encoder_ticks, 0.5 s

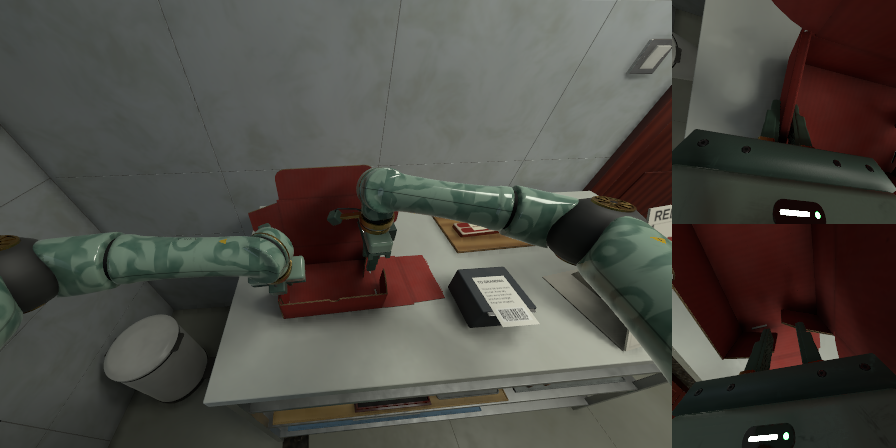R joints 92 28 -88 93 112 -105 5, 531 -115 884, 6 -1 -100, 100 5 6, 33. L joints 90 28 -100 108 80 -92 117, 516 94 836, 39 1 -92, 5 -100 1, 12. Torso joints 271. Base. Head -4 41. Camera 177 -6 1314, 75 -6 -66, -8 -100 0
3090,2367,1041,3106,3321,856,2105,33,3071,2371,905,3278,2958,1002,3381,12,271,0,0,2048,1998,2517

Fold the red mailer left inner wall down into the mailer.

3084,2363,1041,3092,3327,856,2095,32,3070,2362,902,3270,2960,996,3389,8,272,0,0,2048,1998,2517
